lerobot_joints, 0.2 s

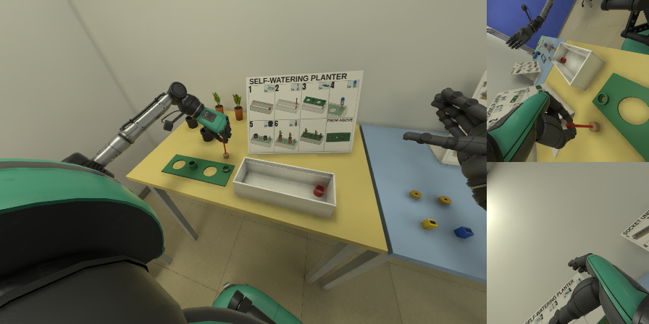R joints 39 53 -43 108 -117 -17 -109, 575 -101 285, 27 95 14, 86 -31 42, 96, tips 15 -12 123, 21 106 124, 4 106 125, -13 107 122, -28 104 102. L joints 25 64 -5 88 100 -80 -89, 503 406 97, 33 3 -94, -10 100 0, 0, tips 15 -35 124, 17 -57 125, 6 -43 72, -10 -40 64, -21 -39 58. Torso joints 228. Base. Head 32 38. Camera 135 46 480, 56 42 -71, 53 -84 -8
{"right_j1.pos": 39.4, "right_j2.pos": 53.0, "right_j3.pos": -42.7, "right_j4.pos": 107.7, "right_j5.pos": -117.4, "right_j6.pos": -16.8, "right_j7.pos": -109.5, "right_grip.pos": 100, "right_thumb_x.pos": 14.9, "right_thumb_y.pos": -12.0, "right_thumb_z.pos": 123.1, "right_index_x.pos": 21.1, "right_index_y.pos": 105.6, "right_index_z.pos": 124.2, "right_middle_x.pos": 3.9, "right_middle_y.pos": 106.3, "right_middle_z.pos": 125.3, "right_ring_x.pos": -12.6, "right_ring_y.pos": 106.7, "right_ring_z.pos": 121.6, "right_little_x.pos": -28.1, "right_little_y.pos": 104.4, "right_little_z.pos": 102.2, "left_j1.pos": 25.3, "left_j2.pos": 64.1, "left_j3.pos": -4.7, "left_j4.pos": 88.5, "left_j5.pos": 99.6, "left_j6.pos": -80.4, "left_j7.pos": -89.4, "left_grip.pos": 1, "left_thumb_x.pos": 15.4, "left_thumb_y.pos": -34.6, "left_thumb_z.pos": 124.2, "left_index_x.pos": 16.5, "left_index_y.pos": -56.8, "left_index_z.pos": 125.3, "left_middle_x.pos": 6.2, "left_middle_y.pos": -43.3, "left_middle_z.pos": 71.8, "left_ring_x.pos": -10.0, "left_ring_y.pos": -40.3, "left_ring_z.pos": 63.6, "left_little_x.pos": -21.5, "left_little_y.pos": -39.2, "left_little_z.pos": 57.7, "t1.pos": 227.7, "forward.pos": 0.0, "left.pos": 0.0, "turn_left.pos": 0.0, "pan.pos": 32.5, "tilt.pos": 38.5}

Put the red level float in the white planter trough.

{"right_j1.pos": 39.4, "right_j2.pos": 53.0, "right_j3.pos": -42.7, "right_j4.pos": 107.7, "right_j5.pos": -117.4, "right_j6.pos": -16.8, "right_j7.pos": -109.5, "right_grip.pos": 100, "right_thumb_x.pos": 14.9, "right_thumb_y.pos": -12.0, "right_thumb_z.pos": 123.1, "right_index_x.pos": 21.1, "right_index_y.pos": 105.6, "right_index_z.pos": 124.3, "right_middle_x.pos": 3.9, "right_middle_y.pos": 106.3, "right_middle_z.pos": 125.3, "right_ring_x.pos": -12.6, "right_ring_y.pos": 106.7, "right_ring_z.pos": 121.6, "right_little_x.pos": -28.1, "right_little_y.pos": 104.4, "right_little_z.pos": 102.2, "left_j1.pos": 26.4, "left_j2.pos": 64.3, "left_j3.pos": -4.8, "left_j4.pos": 88.7, "left_j5.pos": 99.7, "left_j6.pos": -81.1, "left_j7.pos": -88.5, "left_grip.pos": 0, "left_thumb_x.pos": 16.4, "left_thumb_y.pos": -46.5, "left_thumb_z.pos": 120.2, "left_index_x.pos": 17.3, "left_index_y.pos": -46.0, "left_index_z.pos": 121.4, "left_middle_x.pos": 6.2, "left_middle_y.pos": -43.3, "left_middle_z.pos": 68.9, "left_ring_x.pos": -10.0, "left_ring_y.pos": -40.3, "left_ring_z.pos": 60.7, "left_little_x.pos": -20.3, "left_little_y.pos": -39.2, "left_little_z.pos": 56.0, "t1.pos": 227.7, "forward.pos": 0.0, "left.pos": 0.0, "turn_left.pos": 0.0, "pan.pos": 32.5, "tilt.pos": 38.5}
